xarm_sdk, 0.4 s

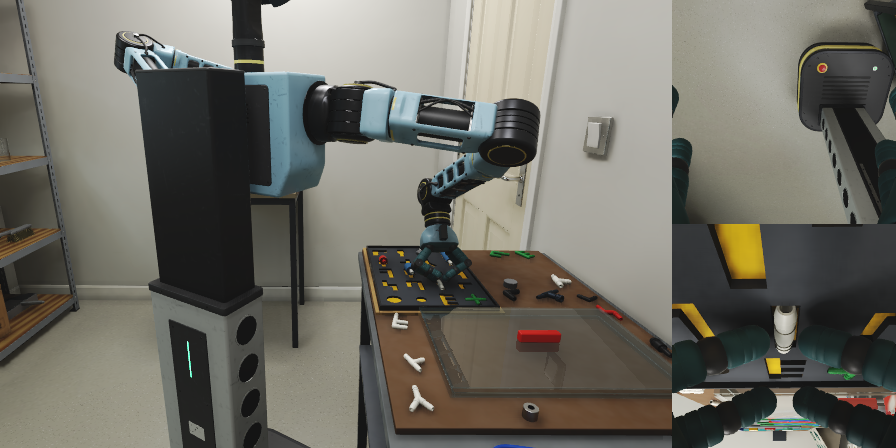R 226 -385 33, -49 -29 -82, 51 -86 0, 12, tips 19 -14 110, 19 15 109, -19 12 108, -19 -12 109. L 368 299 254, 0 0 -100, 0 -100 0, 112, tips 19 66 131, 19 -66 131, -19 -66 131, -19 66 131. Base. Camera -645 -620 430, 83 49 -29, 51 -86 1
right.set_servo_cartesian([226.2, -384.8, 32.6, 179.9, 34.5, 30.9])
right.set_gripper_position(95)
right.move_thumb(18.6, -14.1, 109.6)
right.move_index(18.6, 14.5, 109.3)
right.move_middle(-18.6, 12.3, 108.5)
right.move_ring(-18.6, -11.9, 108.6)
left.set_servo_cartesian([368.2, 299.2, 253.8, 180.0, 0.1, 0.0])
left.set_gripper_position(850)
left.move_thumb(18.6, 66.1, 131.0)
left.move_index(18.6, -66.1, 131.0)
left.move_middle(-18.6, -66.1, 131.0)
left.move_ring(-18.6, 66.2, 131.0)
base.move(0.0, 0.0, 0.0)

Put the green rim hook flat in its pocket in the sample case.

right.set_servo_cartesian([233.1, -386.5, 59.9, 179.8, 34.0, 32.6])
right.set_gripper_position(126)
right.move_thumb(18.6, -16.6, 109.6)
right.move_index(18.6, 15.7, 109.2)
right.move_middle(-18.6, 16.7, 109.5)
right.move_ring(-18.6, -15.7, 108.6)
left.set_servo_cartesian([368.0, 299.3, 253.9, 179.9, 0.1, 0.0])
